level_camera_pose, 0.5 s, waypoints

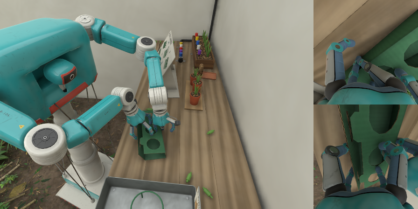R -67 609 529, 32 95 2, 74 -23 -64, 80, tips 0 -47 123, 46 0 123, 0 46 124, -47 0 123. L 22 633 539, 10 100 0, 10 -1 -99, 0, tips 0 -20 114, 40 0 123, 0 -26 132, -21 0 131. Camera 656, -1 65 76, 100 1 0
R483652382532595502574477436080t500500500i500500500m500500500r500500500 L505658385510600500510499401000t500500500i500500500m500500500r500500500

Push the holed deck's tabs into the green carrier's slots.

R484653382522597502576484437078t500501500i499500500m500500499 L506660385512599500510499401000t500496497m501505499r503500500
